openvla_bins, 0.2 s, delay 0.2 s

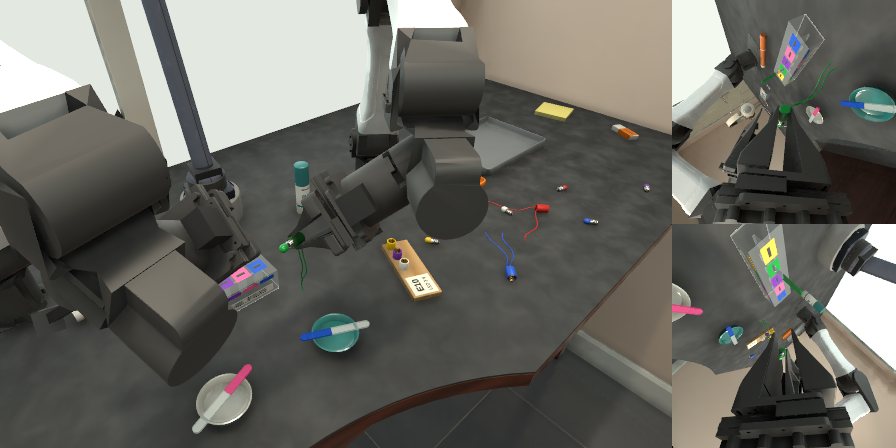R -143 51 455, 28 0 96, -55 -82 16, 20. L -42 16 499, -81 50 29, 54 84 4, 13. Camera 447, 0 -79 -61

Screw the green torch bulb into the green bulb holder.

149 124 127 132 153 71 67 128 128 128 128 128 128 10
